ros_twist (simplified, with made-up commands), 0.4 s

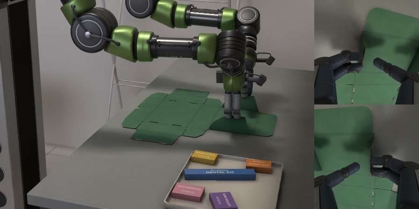R 618 -92 48, 6 14 -99, 1 -99 -14, 19, tips 0 -22 129, 12 14 127, -12 13 126. L 637 69 48, 6 -15 -99, -1 -99 15, 18, tips 0 22 130, 12 -14 128, -12 -14 126. Base. Camera 701 -1410 558, -21 91 -35, 97 23 2

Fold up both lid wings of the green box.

right_twist: {linear: {x: -0.004, y: 0.069, z: -0.030}, angular: {x: 0.15, y: -0.05, z: 0.37}}
right_gripper: {position: 0.023}
right_thumb: {thumb_x: 0.000, thumb_y: 0.000, thumb_z: 0.000}
right_index: {index_x: 0.000, index_y: 0.011, index_z: 0.008}
right_middle: {middle_x: 0.000, middle_y: 0.010, middle_z: 0.011}
left_twist: {linear: {x: 0.002, y: -0.061, z: -0.028}, angular: {x: -0.23, y: -0.09, z: 0.35}}
left_gripper: {position: 0.024}
left_thumb: {thumb_x: 0.000, thumb_y: 0.000, thumb_z: 0.000}
left_index: {index_x: 0.000, index_y: -0.013, index_z: 0.006}
left_middle: {middle_x: 0.000, middle_y: -0.012, middle_z: 0.008}
cmd_vel: {linear: {x: 0.000, y: 0.000}, angular: {z: 0.000}}
